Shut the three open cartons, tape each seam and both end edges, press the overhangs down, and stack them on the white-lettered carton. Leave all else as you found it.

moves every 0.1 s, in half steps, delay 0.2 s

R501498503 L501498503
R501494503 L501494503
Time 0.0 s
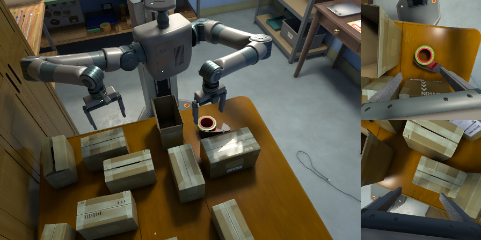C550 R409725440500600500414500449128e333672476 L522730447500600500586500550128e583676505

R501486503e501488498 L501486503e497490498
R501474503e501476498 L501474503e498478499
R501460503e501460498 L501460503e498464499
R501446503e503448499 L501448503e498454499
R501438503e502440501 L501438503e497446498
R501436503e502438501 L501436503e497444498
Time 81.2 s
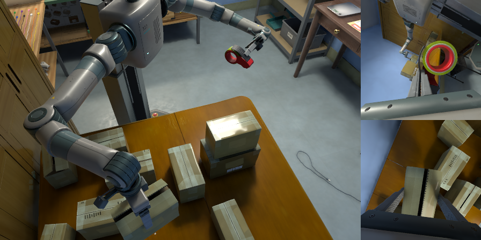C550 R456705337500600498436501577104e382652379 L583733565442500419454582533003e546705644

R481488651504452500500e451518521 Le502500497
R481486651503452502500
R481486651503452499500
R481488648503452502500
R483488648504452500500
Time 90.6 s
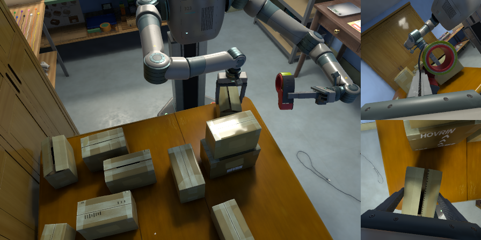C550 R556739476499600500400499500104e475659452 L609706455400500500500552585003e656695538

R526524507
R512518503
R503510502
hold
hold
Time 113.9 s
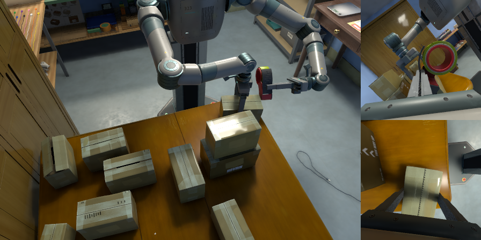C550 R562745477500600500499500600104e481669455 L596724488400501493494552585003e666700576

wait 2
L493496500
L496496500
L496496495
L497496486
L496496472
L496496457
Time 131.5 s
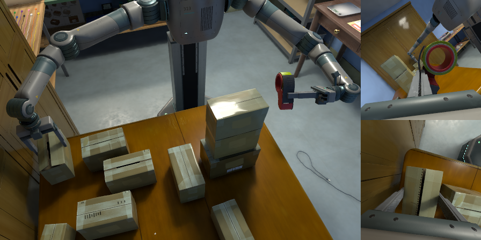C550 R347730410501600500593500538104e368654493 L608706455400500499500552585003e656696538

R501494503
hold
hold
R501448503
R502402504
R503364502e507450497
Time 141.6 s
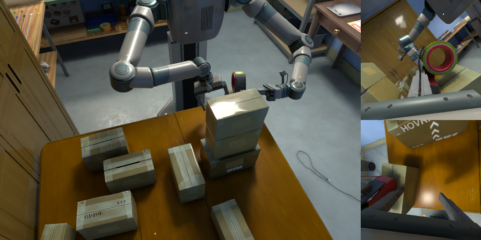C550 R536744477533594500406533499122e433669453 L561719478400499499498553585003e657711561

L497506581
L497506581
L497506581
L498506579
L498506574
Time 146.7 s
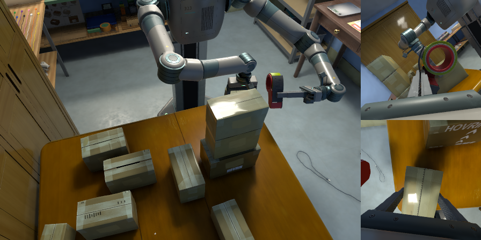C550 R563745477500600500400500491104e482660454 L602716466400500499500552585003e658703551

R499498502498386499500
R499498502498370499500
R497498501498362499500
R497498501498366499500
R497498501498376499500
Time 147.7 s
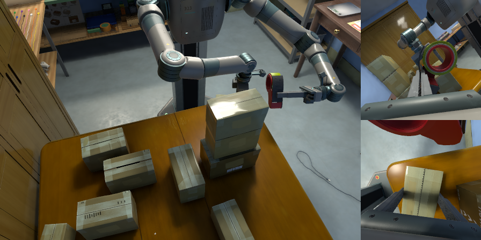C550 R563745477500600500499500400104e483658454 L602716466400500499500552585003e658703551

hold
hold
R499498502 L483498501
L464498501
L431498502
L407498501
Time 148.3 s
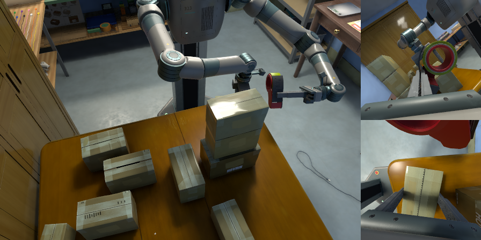C550 R563745477500600500501500400104e483658454 L601716466400500499500552585003e658703551

L402500502
L415502501
L442512502e489514495
L470520503
L487520501
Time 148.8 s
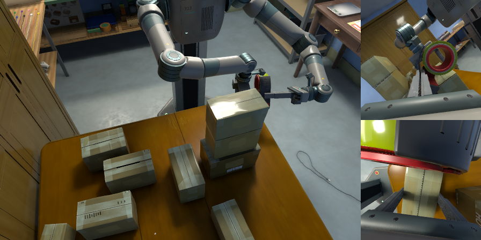C550 R563745477500600500501500400104e483658454 L584717466400500499500552585003e656707552

L496514502
L497506505
L497506512
L495506527
L495506542
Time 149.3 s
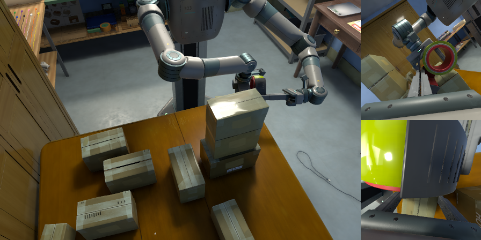C550 R563745477500600500501500400104e483658454 L583719466400499499499553585003e655708552

L495506558
L495506568
L494506574
L496506575
L496506575
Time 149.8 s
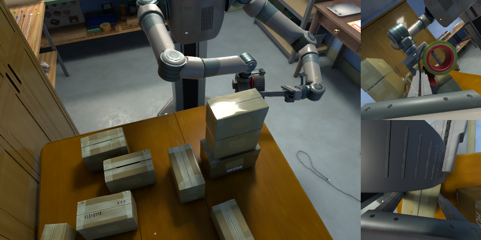C550 R563745477500600500501500400104e483658454 L582719475400499499498553585003e659708561

L495506572e523480557
L496506563
L495506553
L496504537
L498500522
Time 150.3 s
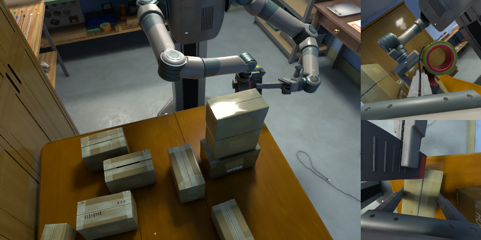C550 R563745477500600500501500400104e483658454 L582719488400499499498553584003e663704573

L504494512
L515486507504500498500
R497498501 L537486502504498498500
L552490497503496499500
L544506490500492500500
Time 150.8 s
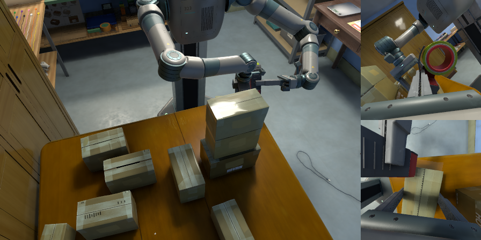C550 R563745477500600500501500400104e483658454 L583719491400500499499552585003e665702575

L528522485500490500500
L511530486500490500500
L500532488
L492522495500496500500
L484512499
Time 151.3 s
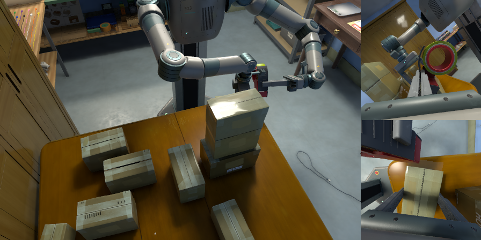C550 R563745477500600500501500400104e483658454 L591722489400500493494552585003e665703576

L481502500
L482498503
L487496501
hold
hold
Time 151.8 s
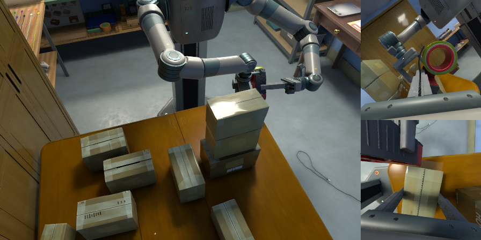C550 R563745477500600500501500400104e483658454 L588724488400501492494552585003e664704576

hold
L492496502
L493496500
L492496495
L494496487
L495496471
L496496457e486514458
L496496446e483516447
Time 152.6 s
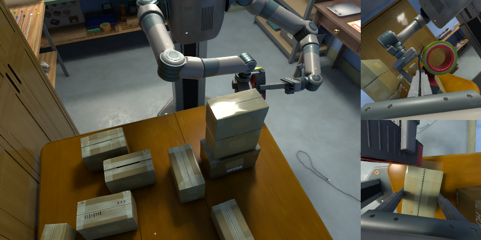C550 R562745477500600500501500400104e483658454 L588724487400501493495552585003e663704574

L494496442
L495496440501498503500
L494496437
L494496437
L494494437
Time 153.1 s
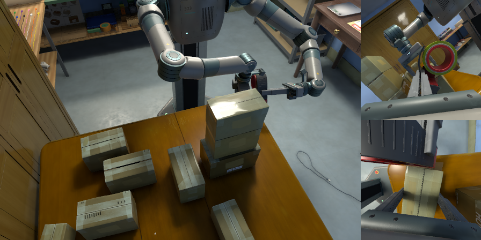C550 R562745477500600500501500400104e483658454 L588724476400501493494552585003e660707564

L495496440
L495496440
L496496450
L499494460
L515494476
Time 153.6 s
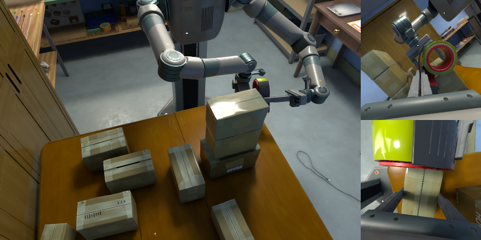C550 R562745477499600500500500400104e483658454 L588724463400501492494552585003e655709552

L533494488
L559486497500502500500
L573474501500506500500
R499498502500510500500 L564462507500510500500
R497498501500524500500 L545456511500510500500e507468474
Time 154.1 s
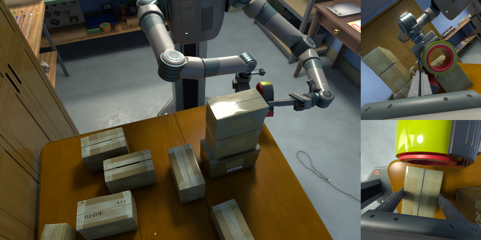C550 R563745477500600500501500400104e483658454 L595723460400500493494552585003e654708548

R497498501500552500500 L521460523500510500500
R496498502499578497500 L508470533
R496498502498606499500e500504500 L500482538
R498498503500624500500 L497490536
R499498502500634500500 L497494524
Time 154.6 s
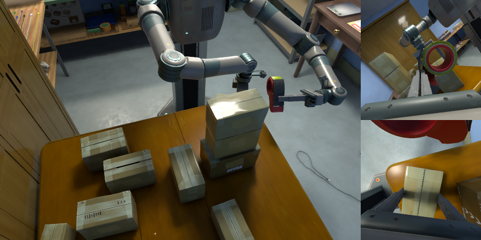C550 R563745477500600500471500404104e483658454 L602717463400500499499552585003e657703548

R499498502501638498500
R497498501499640497500 L497498505
R497498501498640499500
R497498501500640500500
R499498502500640500500
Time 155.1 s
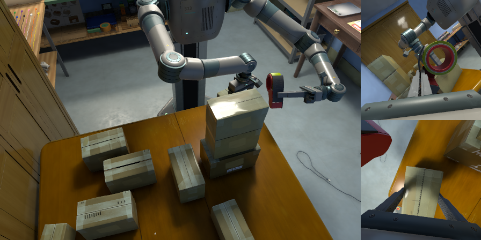C550 R563745477500600500403500476104e483660454 L602716466400500499499552585003e658703551

R499498502500640500500
R497498501500640500500e502508501
R497498501500640500500
R497498501498640499500
R497498501498630499500
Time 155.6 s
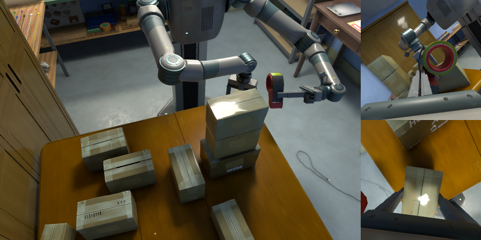C550 R563745477500600500420500560104e482662454 L602716466400500499499552585003e658703551

R497498501498616499500
R497498501500588500500
R498498503500562500500
R498498503500534500500
R498498503500516500500
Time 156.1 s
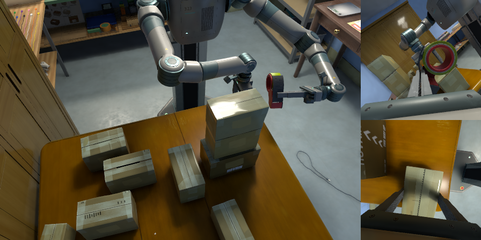C550 R563745477500600500492500600104e482664454 L602716466400500499499552585003e658703551

hold
hold
hold
L483496501
L466498502
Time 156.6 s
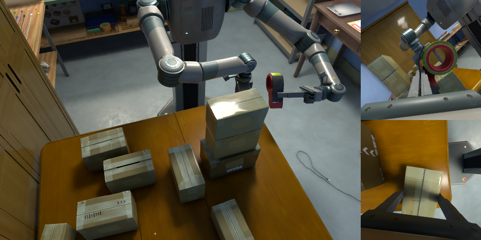C550 R563745477500600500499500600104e482665454 L602716466400500499499552585003e658703551

L442498502
L429500500
L436506500
L454514502
L476520501
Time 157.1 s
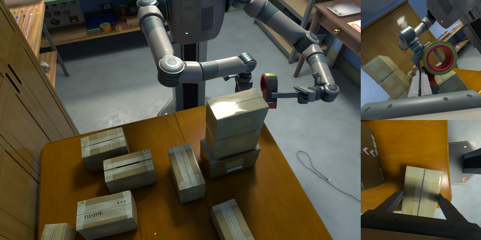C550 R563745477500600500499500600104e482665454 L593717466400500499499553585003e657705552

L489520503
hold
L497506505
L497506517e505496508
L495506530e511494521
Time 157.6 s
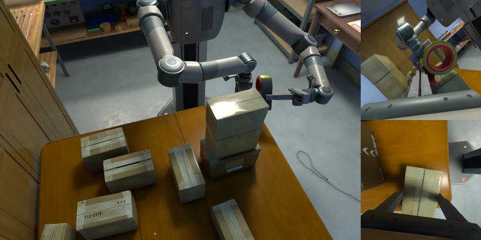C550 R563745477500600500499500600104e482665454 L590719467400499499499553585003e656708552

L496506547e517492537
L495506561
L496506571
L495506572504502498500
L496506575
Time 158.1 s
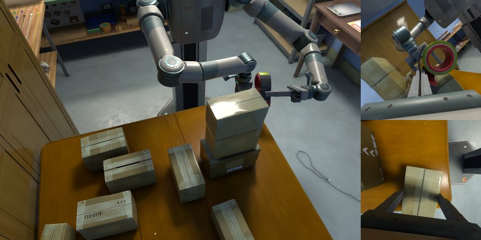C550 R563745477500600500499500600104e482665454 L590719474400499498498553584003e659706560

L497506573
L496506571
L496506563
L496506547
L498504534
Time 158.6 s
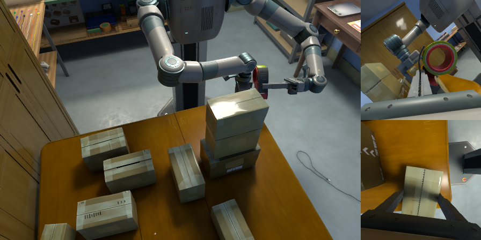C550 R563745477500600500499500600104e482665454 L589719488400499498498553585003e664703572

L499496521
L504488512
L525486506504500498500
L544486501503498499500e510480499
L549496493500494500500
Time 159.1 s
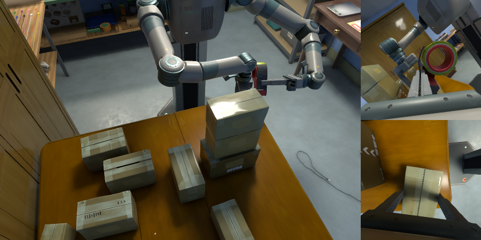C550 R563745477500600500499500600104e482665454 L591718492400500499499552585003e665701576

L539508487500490500500
L521524485500490500500
L507534485500492500500
L496530491500494500500
L492520495
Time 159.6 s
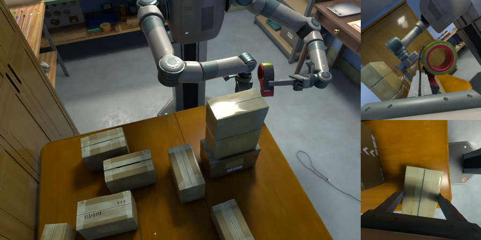C550 R563745477500600500499500600104e482665454 L598721489400500494494552585003e666700576

L486506500
L480500502
L482498503
hold
hold
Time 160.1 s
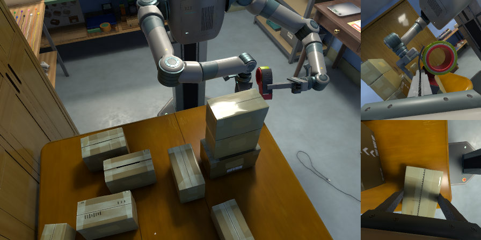C550 R562745477500600500499500600104e482665454 L596724488400501492494553585003e665702577

hold
L493498500
hold
L494496494
L495496485
L496496472
L496496457
L495496447
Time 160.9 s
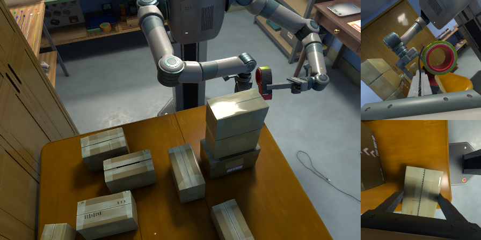C550 R562745477500600500499500600104e482665454 L596724487400501492494552585003e665702575

L495496440
L495496440
L496494439
L494496437
L494496437e476508433
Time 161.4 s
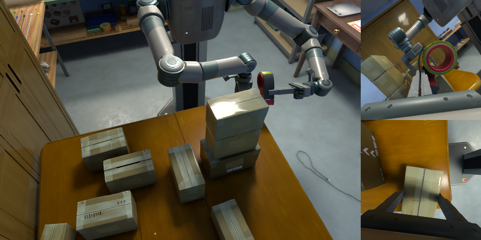C550 R562745477499600500499500600104e482665454 L597724475400501492494552585003e661706564

L493496439
L495494440
L494494449
L498494458
L506496475
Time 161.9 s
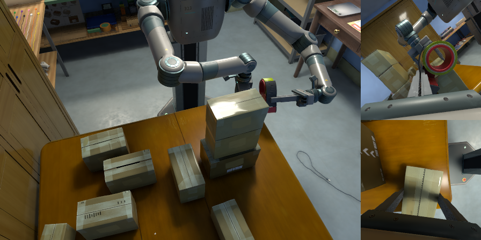C550 R563745477499600500500500600104e482665454 L597724463400501493494552585003e656707552

L519496488
R499498502 L530496497
L532496501
L522496502
hold
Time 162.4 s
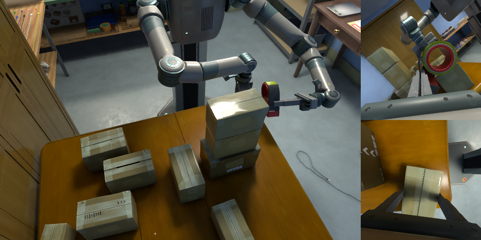C550 R563745477500600500499500600104e482665454 L601724460400500492493552585003e655707548

L503496502
hold
hold
hold
hold
